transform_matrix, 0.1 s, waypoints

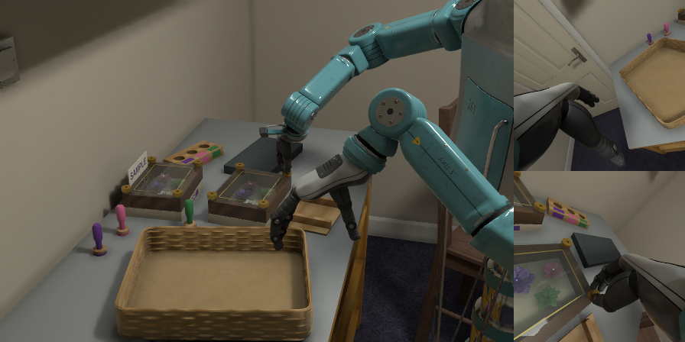R 428 -423 868, 1 -1 -100, 0 -100 1, 6, tips 11 38 122, 24 55 123, 6 64 124. L 479 233 1056, 0 0 -100, -100 0 0, 96, tips 15 12 123, 21 -106 124, 4 -106 125. Base. Camera 652 1047 1547, -9 -90 -42, -99 10 -1
right matrix: 1.000 -0.002 0.007 0.428 -0.002 -1.000 -0.007 -0.423 0.007 0.007 -1.000 0.868; gripper: 0.006; thumb: 0.011 0.038 0.122; index: 0.024 0.055 0.123; middle: 0.006 0.064 0.124
left matrix: 0.000 -1.000 0.000 0.479 -1.000 0.000 -0.001 0.233 0.001 0.000 -1.000 1.056; gripper: 0.096; thumb: 0.015 0.012 0.123; index: 0.021 -0.106 0.124; middle: 0.004 -0.106 0.125
base: 0.000 0.000 0.000

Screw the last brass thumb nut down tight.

right matrix: 0.965 -0.261 -0.002 0.425 -0.261 -0.965 -0.003 -0.422 -0.001 0.003 -1.000 0.862; gripper: 0.000; thumb: 0.017 0.052 0.117; index: 0.022 0.051 0.122; middle: 0.005 0.054 0.120
left matrix: 0.000 -1.000 0.000 0.478 -1.000 0.000 -0.001 0.233 0.001 0.000 -1.000 1.056
base: 0.000 0.000 -0.001
